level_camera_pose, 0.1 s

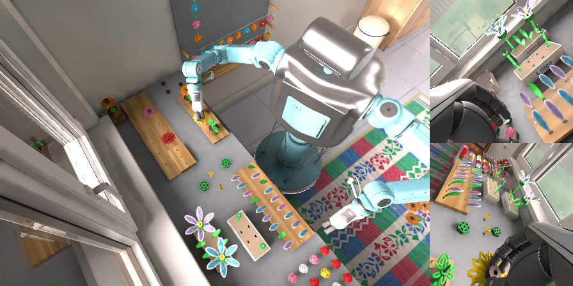R -103 1048 706, 0 100 0, 5 0 -100, 15, tips 15 30 124, 24 60 125, 7 61 125. L 404 1045 202, 0 100 0, 79 0 61, 28, tips 15 -25 124, 24 -68 126, 6 -68 125. Base. Camera 1248, -3 88 47, 100 3 0
R474762426500600500505500400015t500500500i500500500m500500500 L601761301500600500579500561028t500500500i500500500m500500500 B500500500

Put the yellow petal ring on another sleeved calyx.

R479765425501600500507500400000t501508498i499495498m500497499 Lt500501500
